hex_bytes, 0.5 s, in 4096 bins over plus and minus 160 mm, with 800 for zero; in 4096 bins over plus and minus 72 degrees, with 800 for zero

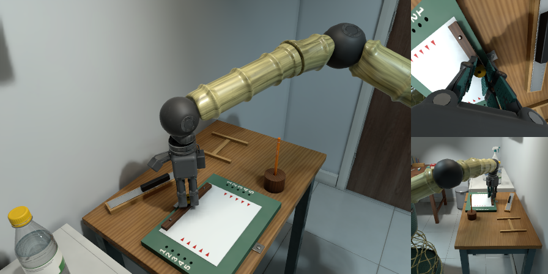R -65 539 573, 1 100 -1, -11 1 99, 21. Base. Camera 1375, -2 53 85, 100 4 0

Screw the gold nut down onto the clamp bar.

8077FB82A800800800FE4800800800
